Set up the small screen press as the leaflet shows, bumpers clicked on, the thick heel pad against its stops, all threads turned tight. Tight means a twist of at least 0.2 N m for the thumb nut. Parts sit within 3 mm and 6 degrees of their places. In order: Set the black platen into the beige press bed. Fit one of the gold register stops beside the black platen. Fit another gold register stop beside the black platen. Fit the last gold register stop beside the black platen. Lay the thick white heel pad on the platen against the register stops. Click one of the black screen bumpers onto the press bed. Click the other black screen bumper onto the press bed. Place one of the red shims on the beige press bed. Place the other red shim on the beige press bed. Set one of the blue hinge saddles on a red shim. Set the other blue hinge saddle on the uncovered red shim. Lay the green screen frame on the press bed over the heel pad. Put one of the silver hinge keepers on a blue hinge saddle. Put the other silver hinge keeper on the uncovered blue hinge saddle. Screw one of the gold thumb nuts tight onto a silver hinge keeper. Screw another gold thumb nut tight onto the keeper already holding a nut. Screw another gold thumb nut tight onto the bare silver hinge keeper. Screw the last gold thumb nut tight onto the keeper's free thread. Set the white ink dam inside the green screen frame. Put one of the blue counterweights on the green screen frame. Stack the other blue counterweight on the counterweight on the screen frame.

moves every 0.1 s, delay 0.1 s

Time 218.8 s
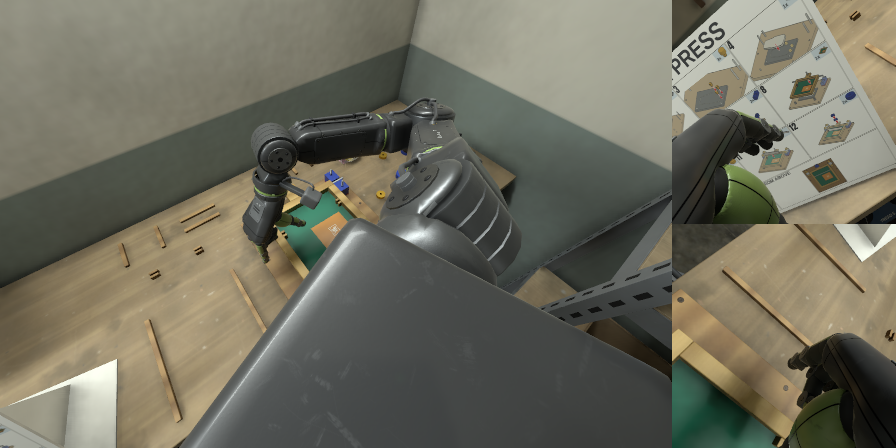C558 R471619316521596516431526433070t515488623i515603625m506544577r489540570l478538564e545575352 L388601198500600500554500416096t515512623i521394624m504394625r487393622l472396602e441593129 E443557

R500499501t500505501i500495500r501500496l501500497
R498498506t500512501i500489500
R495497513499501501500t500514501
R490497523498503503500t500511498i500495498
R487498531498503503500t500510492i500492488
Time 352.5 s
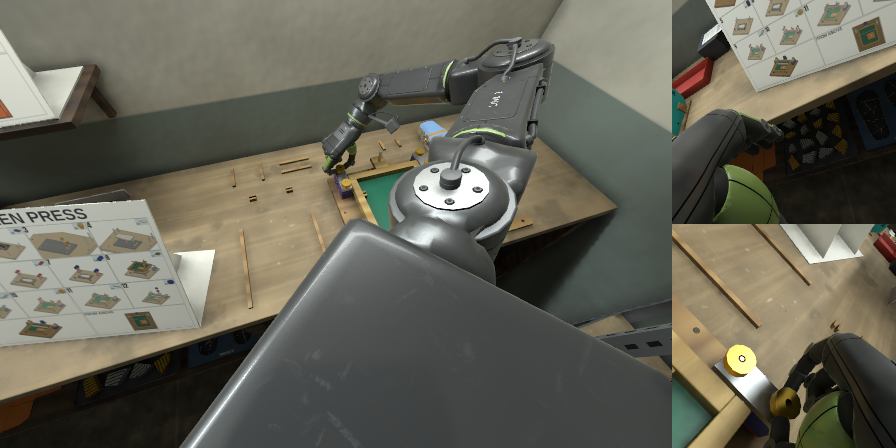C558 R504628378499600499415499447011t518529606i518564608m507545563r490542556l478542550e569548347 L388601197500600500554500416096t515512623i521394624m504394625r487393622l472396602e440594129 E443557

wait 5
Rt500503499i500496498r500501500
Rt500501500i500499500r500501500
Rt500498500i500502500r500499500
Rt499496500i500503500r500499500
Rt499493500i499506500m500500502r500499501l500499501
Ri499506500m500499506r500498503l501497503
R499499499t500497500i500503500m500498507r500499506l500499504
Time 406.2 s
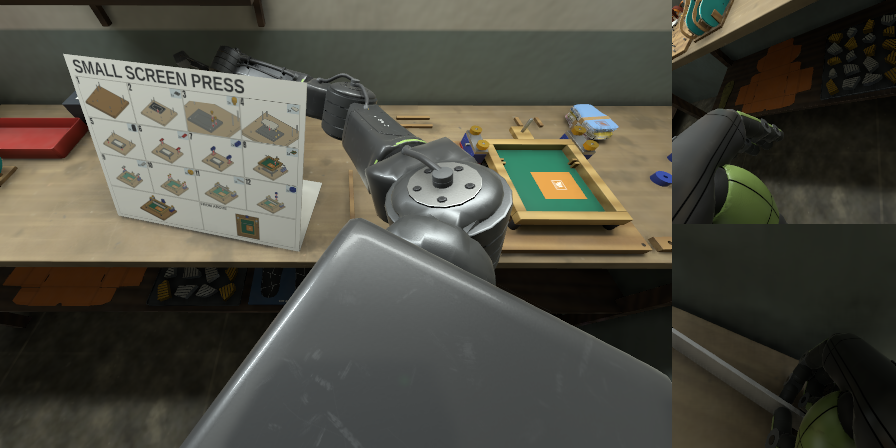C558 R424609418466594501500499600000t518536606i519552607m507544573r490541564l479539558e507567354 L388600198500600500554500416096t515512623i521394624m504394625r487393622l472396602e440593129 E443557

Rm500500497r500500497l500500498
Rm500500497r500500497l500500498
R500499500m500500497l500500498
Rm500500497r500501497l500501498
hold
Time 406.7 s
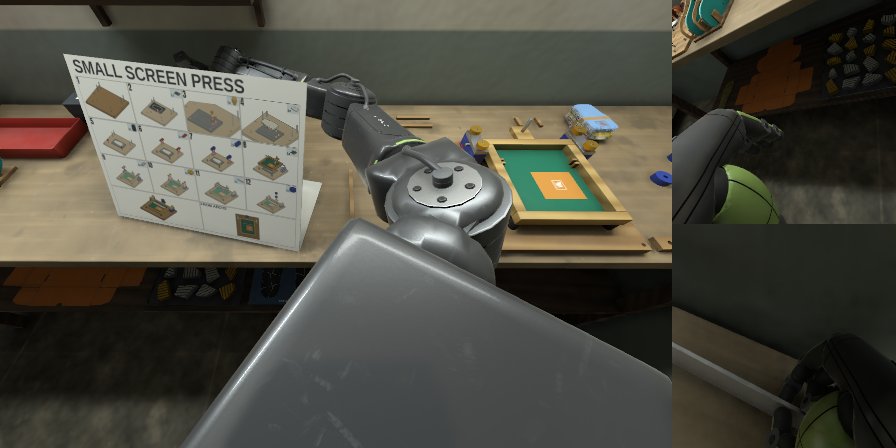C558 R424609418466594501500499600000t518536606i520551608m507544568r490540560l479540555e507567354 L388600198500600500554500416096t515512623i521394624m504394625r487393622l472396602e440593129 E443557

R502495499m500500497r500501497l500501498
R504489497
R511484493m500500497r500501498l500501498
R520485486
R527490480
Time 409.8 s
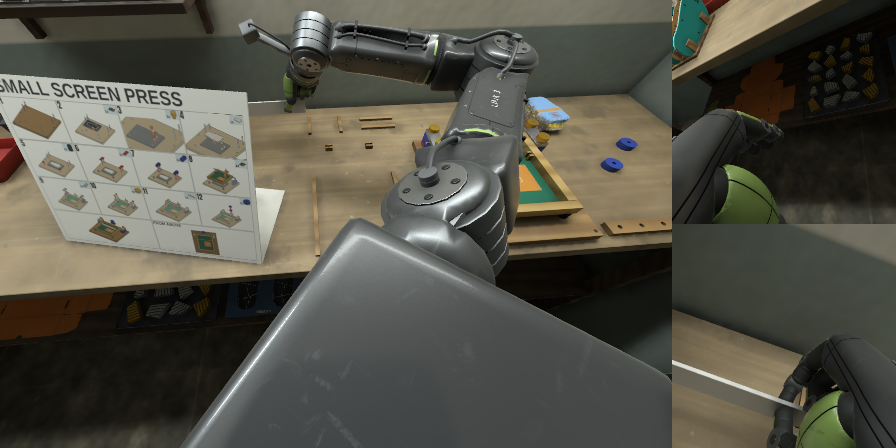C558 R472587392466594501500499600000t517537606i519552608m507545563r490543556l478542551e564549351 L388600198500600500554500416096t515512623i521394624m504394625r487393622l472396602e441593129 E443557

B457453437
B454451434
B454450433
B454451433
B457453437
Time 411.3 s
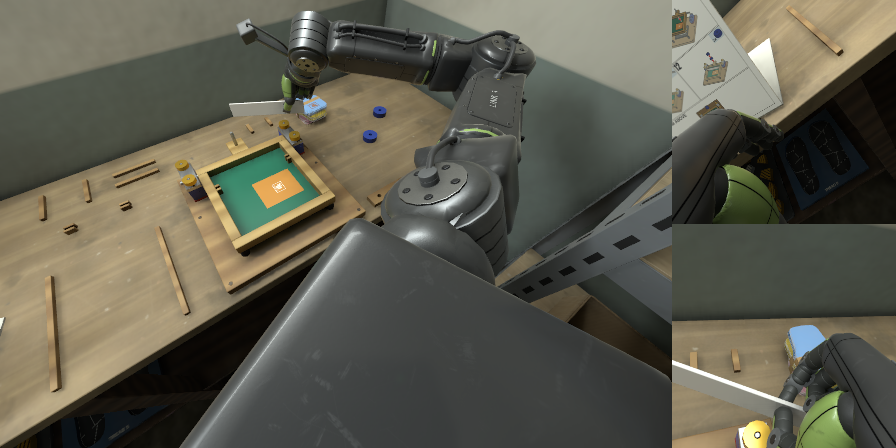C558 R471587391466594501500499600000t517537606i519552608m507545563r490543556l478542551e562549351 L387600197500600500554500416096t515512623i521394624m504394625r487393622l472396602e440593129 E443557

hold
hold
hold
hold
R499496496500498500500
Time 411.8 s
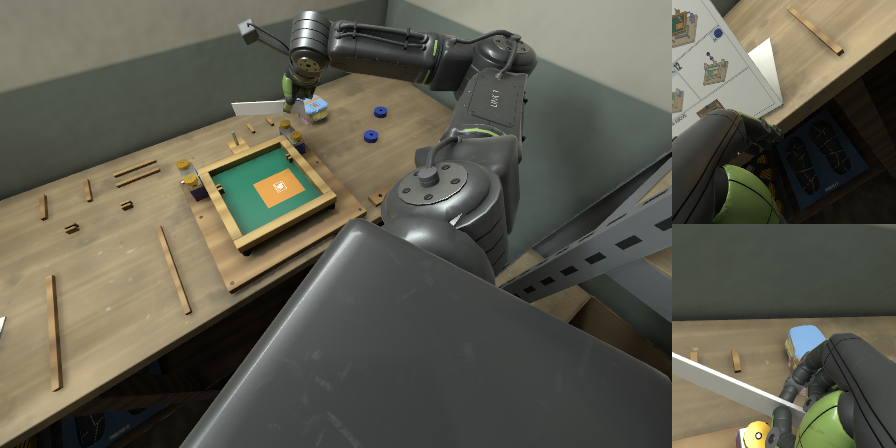C558 R471587391466594501500499600000t519537606i519552608m507545563r490543556l478542551e563549351 L388600198500600500554500416096t515512623i521394624m504394625r487393622l472396602e440593129 E443557

R498493492500496500500
R497489489501494501500
R497487485501492501500
R496487480500490501500
R495488477500489501500
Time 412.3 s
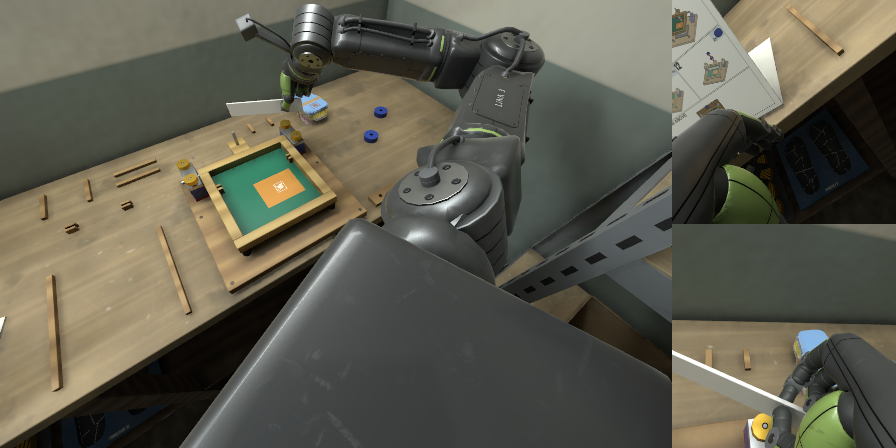C558 R470583387465594499492498600000t519537606i519552608m507545563r490543556l478542551e565547350 L388600198500600500554500416096t515512623i521394624m504394625r487393622l472396602e440593129 E443557

R494492474501488501500
R494497472501488501500
R494502472500488501500
R494505473500488501500
R495506473500488501500
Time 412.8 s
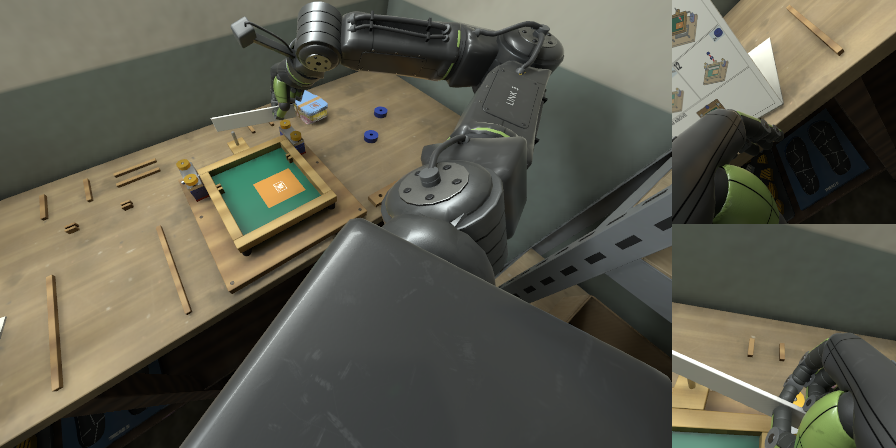C558 R467580373465593493471497596000t519537606i519552608m507545563r490543556l478542551e568545348 L388600198500600500554500416096t515512623i521394624m504394625r487393622l472396602e440593129 E443557

R495506473500488501500
R495509475500489501500
R495513478500489501500
R496517485500489501500
R498518492500491501500
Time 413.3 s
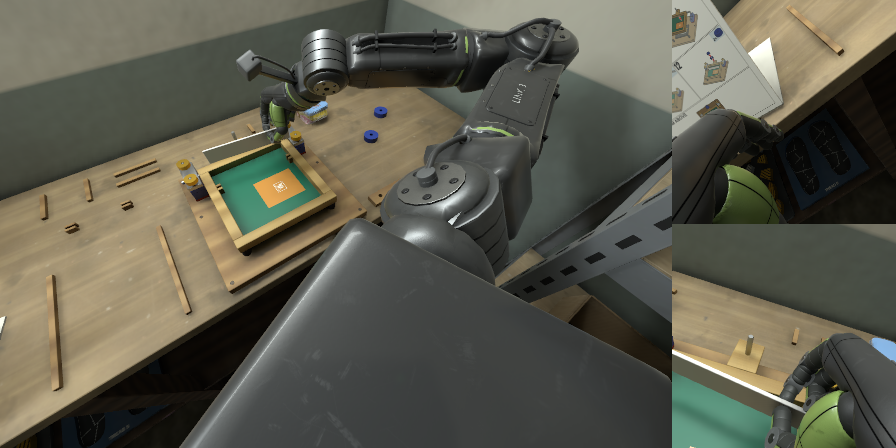C558 R465585359465593486451495587000t519537606i519552608m507545563r490543556l478542551e571543346 L388600198500600500554500416096t515512623i521394624m504394625r487393622l472396602e440593129 E443557

R499516497500495501500t501510496i503489492
R500512499
R500507500
hold
hold
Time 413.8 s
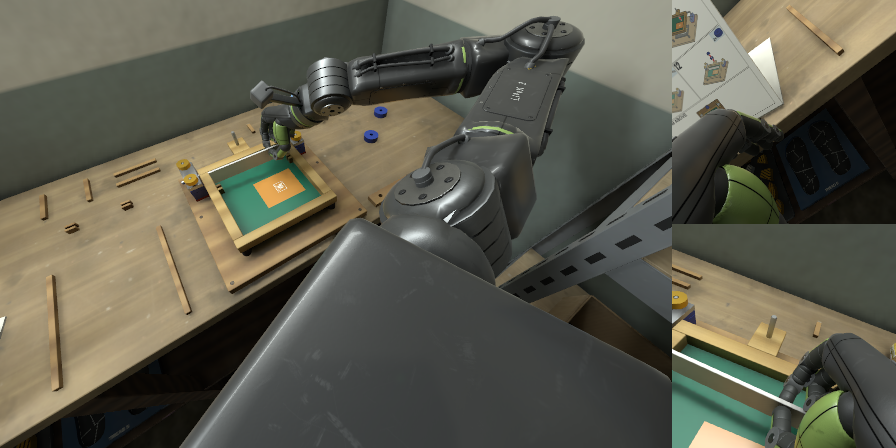C558 R464593356466592483444494582000t519537606i519552608m507545563r490543556l478542551e571542346 L388600198500600500554500416096t515512623i521394624m504394625r487393622l472396602e440593129 E443557

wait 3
R499500501
hold
hold
R499499500
hold
hold
R500500500500499500500
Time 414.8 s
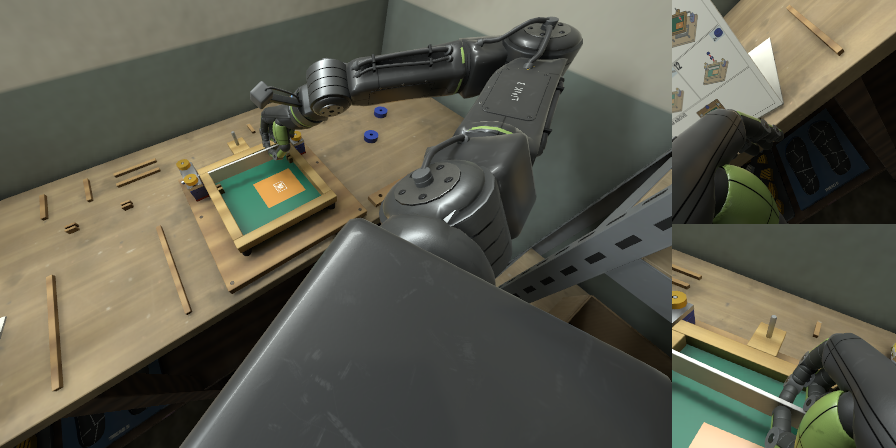C558 R464593357466592483444494583000t519537606i519552608m507545563r490543556l478542551e571542346 L388600198500600500554500416096t515512623i521394624m504394625r487393622l472396602e440593129 E443557

R500500500499498500500
R500500500499498500500
R500499500500498500500
R499499500500497500500
hold
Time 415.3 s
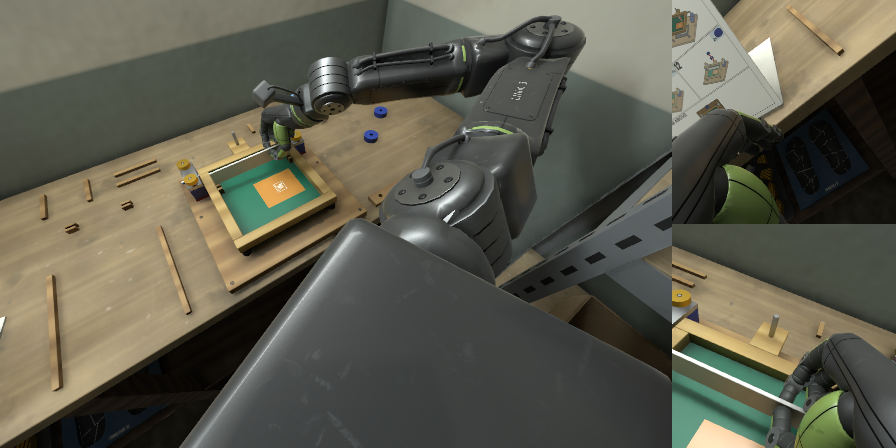C558 R464593357466592481441495581000t519537606i519552608m507545563r490543556l478542551e572542346 L388600198500600500554500416096t515512623i521394624m504394625r487393622l472396602e440593129 E443557

R500500500499498500500
R500500500499498500500
hold
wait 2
R500500500
R500502500
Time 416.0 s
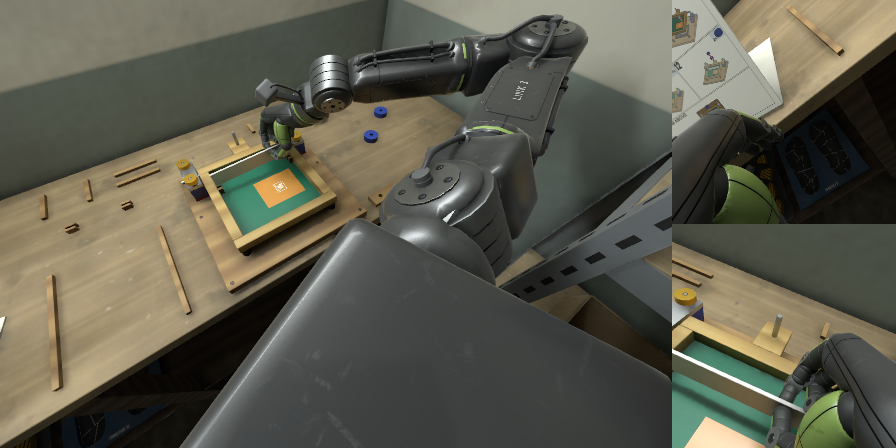C558 R464593357467592479439496579000t519537606i519552608m507545563r490543556l478542551e572542345 L388600198500600500554500416096t515512623i521394624m504394625r487393622l472396602e440593129 E443557

R500503500
R500504500501500500500
R499504500
R499504500
R499504500
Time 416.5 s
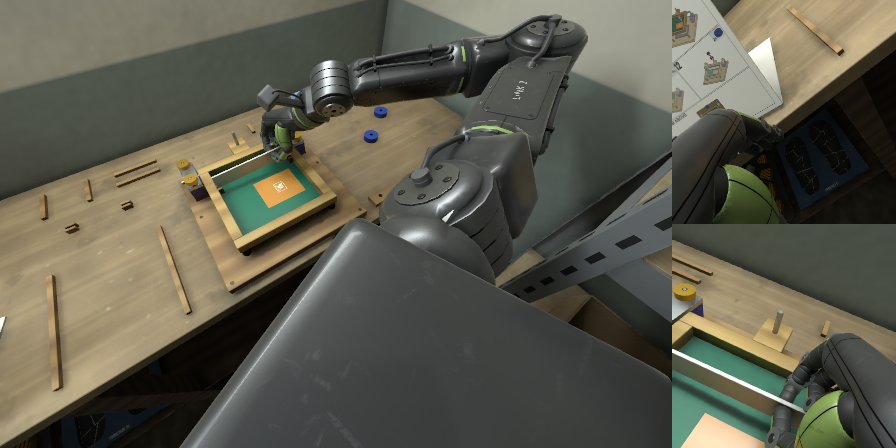C558 R465595357467592480438495579000t519537606i519552608m507545563r490543556l478542551e572542345 L388600198500600500554500416096t515512623i521394624m504394625r487393622l472396602e440593129 E443557

R500505500
R500505500
R500499500
hold
hold
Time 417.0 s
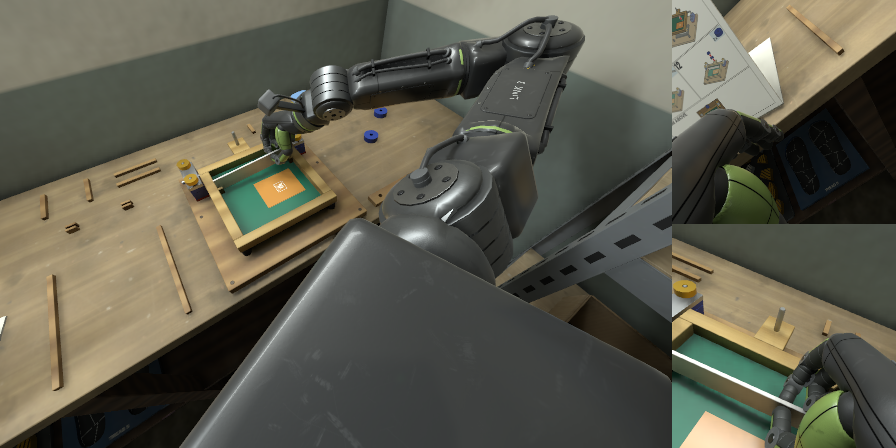C558 R465596357467592480438495579000t519537606i519552608m507545563r490543556l478542551e571542346 L388600198500600500554500416096t515512623i521394624m504394625r487393622l472396602e440593129 E443557

hold
hold
hold
hold
hold
R499499501499499500500t500510496i503489491
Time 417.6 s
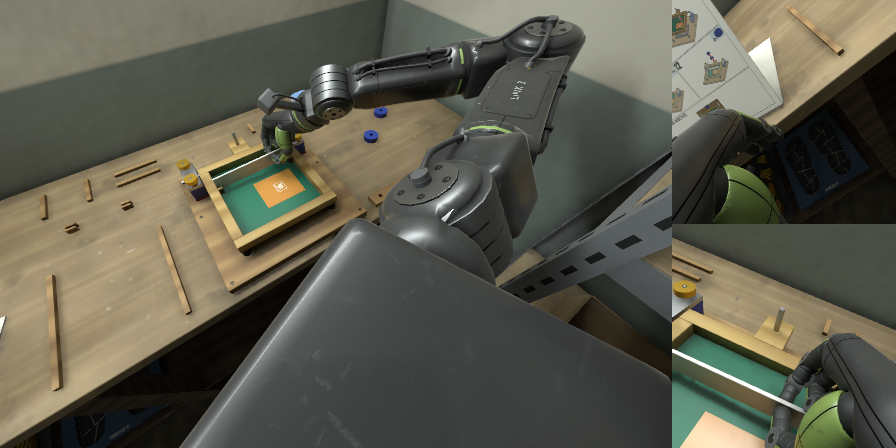C558 R464596357467592480439495579000t519537606i519552608m507545563r490543556l478542551e571542346 L388600198500600500554500416096t515512623i521394624m504394625r487393622l472396602e440593129 E443557

hold
hold
R499500500
R500502500
R500503500499500501500
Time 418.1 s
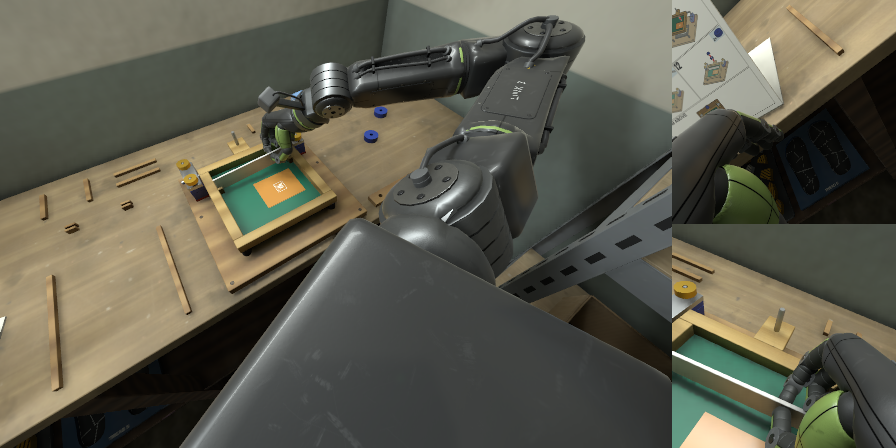C558 R464596357467592479438495578000t518537607i519551608m507545563r490543556l478542551e571542346 L388600198500600500554500416096t515512623i521394624m504394625r487393622l472396602e440593129 E443557

R500503500
R500504501499500501500
R500504501
R500504500499500501500
R500503500499500502500
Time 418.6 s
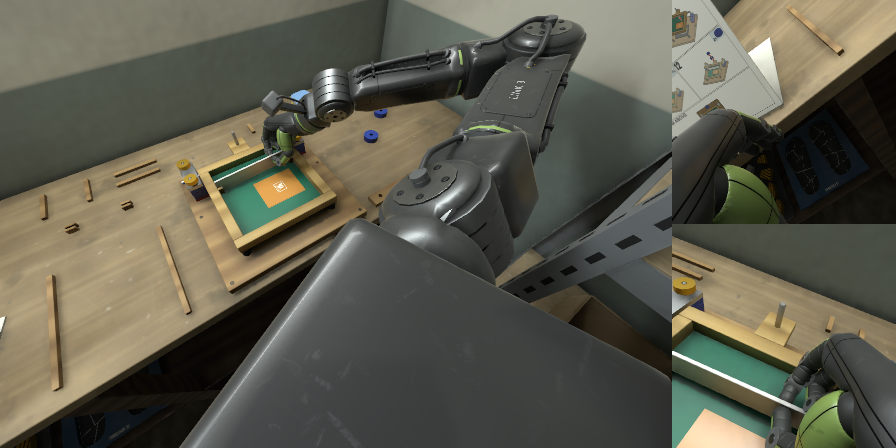C558 R465598357466591478438496578000t518537607i519551608m507545563r490543556l478542551e572542345 L388600198500600500554500416096t515512623i521394624m504394625r487393622l472396602e440593129 E443557

R500503501499500502500
R500502501
R500502500
hold
hold
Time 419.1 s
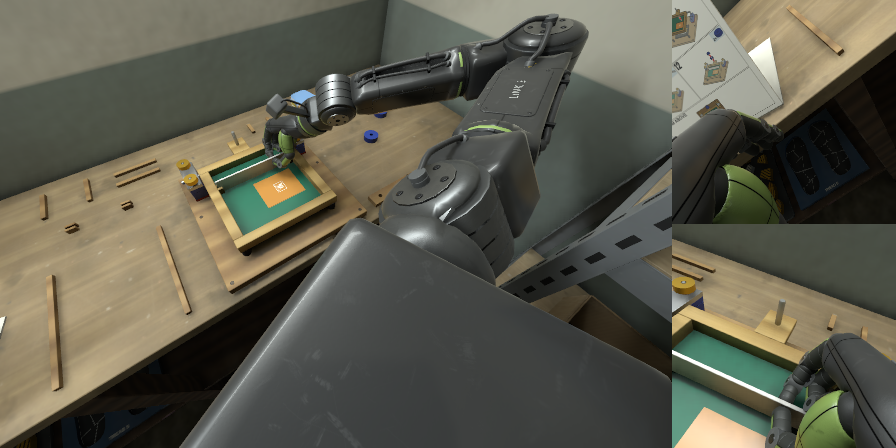C558 R464599357464590477438495578000t518537607i519551607m507545563r490543556l478542551e572541345 L388600198500600500554500416096t515512623i521394624m504394625r487393622l472396602e440593129 E443557

R499500500
hold
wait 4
Rt500505497i501494496
Rt500500501i500499500
Rt500498500i500502500
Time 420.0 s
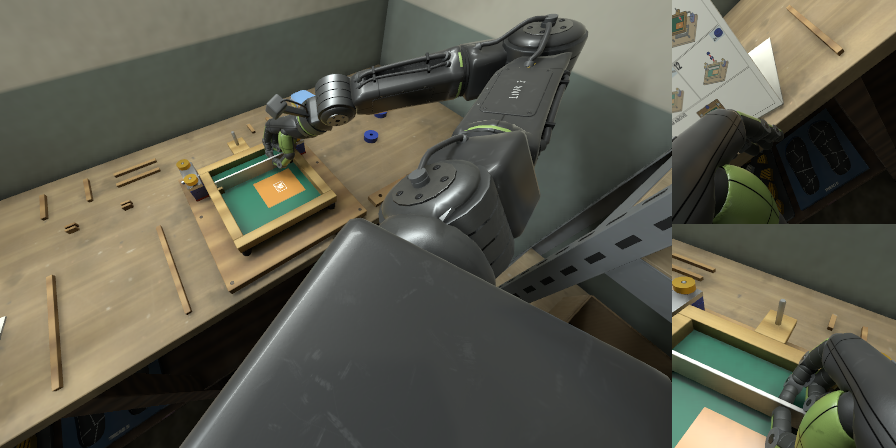C558 R464599357464590477438495578000t518536607i519551607m507545563r490543556l478542551e572541345 L388600198500600500554500416096t515512623i521394624m504394625r487393622l472396602e440593129 E443557

Rt500496500i499504500
Ri500503500
hold
R500496500t500497500i499508500m500499505r500498504l501498502
R500491500t500498500m500498507l500499503
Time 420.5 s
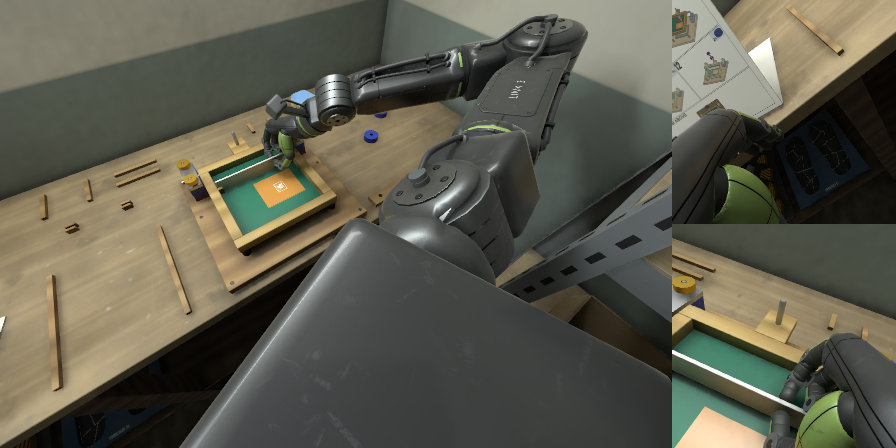C558 R464599357464590477438495578003t518533607i519555608m507545563r490543556l478542551e572541345 L388600198500600500554500416096t515512623i521394624m504394625r487393622l472396602e440593129 E443557

R500484500t499499500m500498508r500498507l501498506
R499478500m499500506r500500504l500499504
R499477500r500500504l500500502
R499482500m500500502l500500502
R499488500r500500502
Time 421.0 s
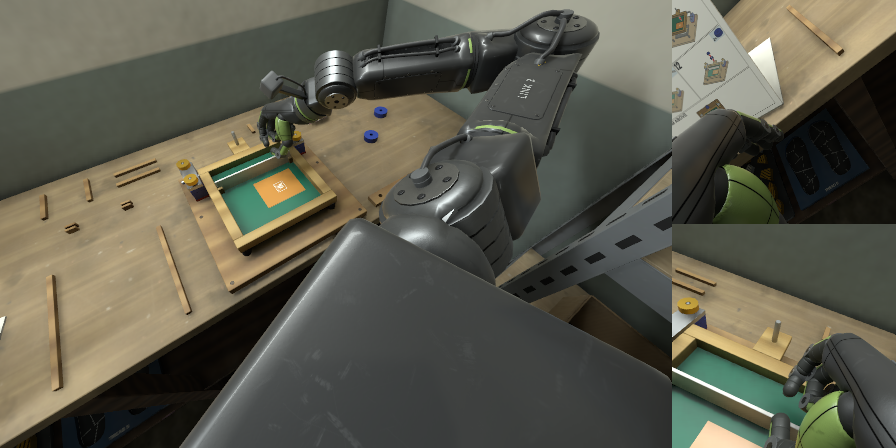C558 R465590357464590477438495578007t517531607i518563608m506544573r490541564l478540557e573540344 L388600198500600500554500416096t515512623i521394624m504394625r487393622l472396602e440593129 E443557

Rm500500501r500500502
Rl500500501
Rr500499501
Rl501500501
Rt500499501i500501502m500500501
Rt501493509i499509511m500500509r500499505l501499502
Rt500478517i500525518m498513534r499502525l501497513
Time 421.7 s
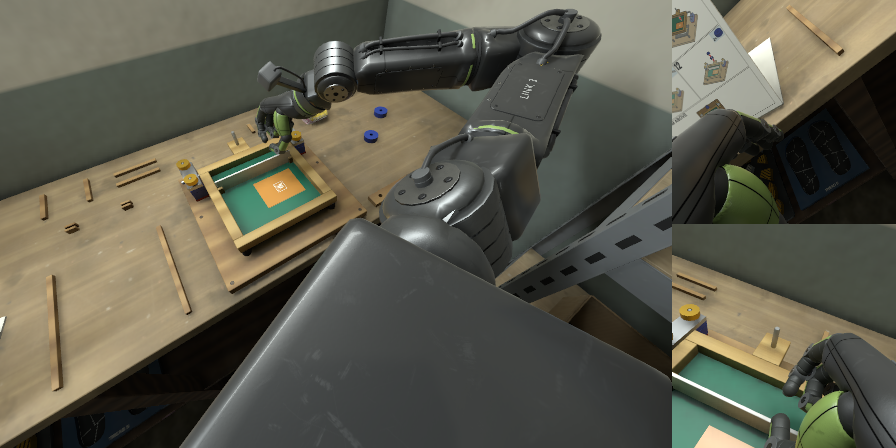C558 R464588357464590477438495578008t517530608i518564610m506543575r490540566l479539559e573540344 L388600198500600500554500416096t515512623i521394624m504394625r487393622l472396602e440593129 E443557

Rt499466515i502536512m498542547r496527550l499509537
Rt498467507i504530504m498555539r495560548l495541546
Rt498479500m500546517r497555528l491561529
Rt498490498i502506499m500526502r501536505l494553504
Rm500511499r502516498l499524495
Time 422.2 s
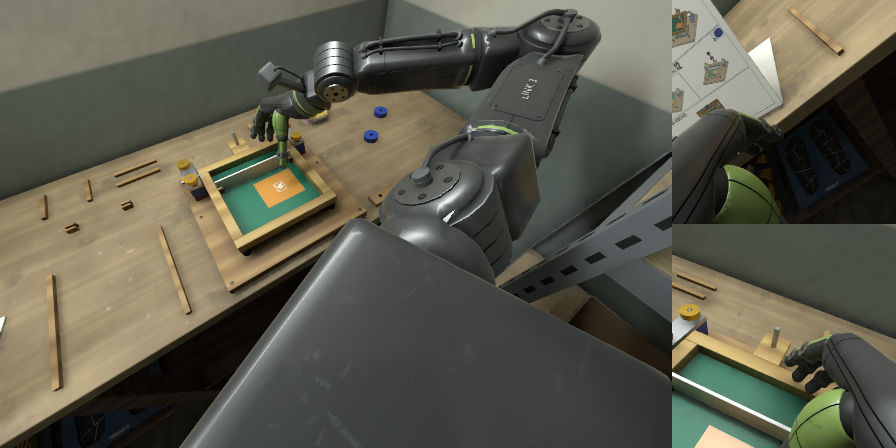C558 R464588357464590477438495578096t516490624i520605624m504599627r486594624l473586609e573540344 L388600198500600500554500416096t515512623i521394624m504394625r487393622l472396602e440593129 E443557

Rm500505499r501510498l501509496
R500495501t500511501i500488501m500489499r500491499l500485505
R500486501m500489499r500489500l499489505
R507481507501504499500t500514501i500487500m500489500r500489500l500494503
R519483518502512496500t500512500i500489500m500488500r500489500l500494501
